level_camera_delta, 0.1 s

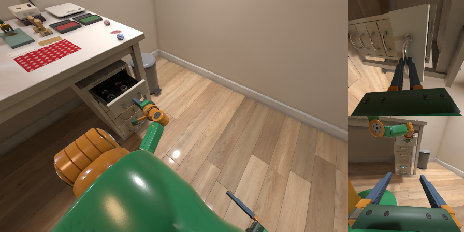R 178 545 -17, -66 14 74, 75 4 66, 80. L -199 478 416, -65 34 68, -26 -94 22, 11. Camera 1027, 0 83 56, 100 0 0

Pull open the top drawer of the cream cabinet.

R501500499500500500500 L540496469502502501489
